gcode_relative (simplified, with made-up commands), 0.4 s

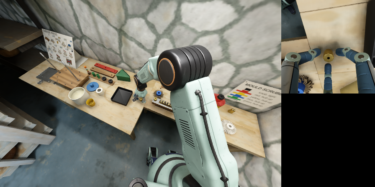R 424 281 30, 0 0 -100, 80 60 0, 40, tips 0 -28 146, 24 14 146, -25 14 146. Base. Camera 41 221 717, 53 9 -84, 16 -99 0

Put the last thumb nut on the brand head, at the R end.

G91 G1 X-0.6 Y0.2 Z-8.6 A0.0 B0.0 C0.0 S29.4
M100 (thumb) 0.0 5.0 0.0
M100 (index) -2.9 -2.1 0.0
M100 (middle) 4.1 -2.2 0.0
